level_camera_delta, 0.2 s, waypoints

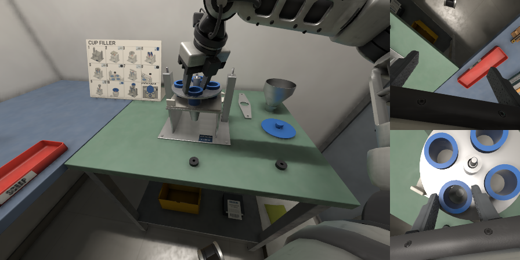R -1 152 381, -23 91 36, 85 1 52, 52. L -262 -16 77, 0 100 0, -93 0 -37, 110. Base. Head -22 40. Camera 340, 0 64 77, 100 0 0

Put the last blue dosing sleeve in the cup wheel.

R500500500500500500513 B500500500
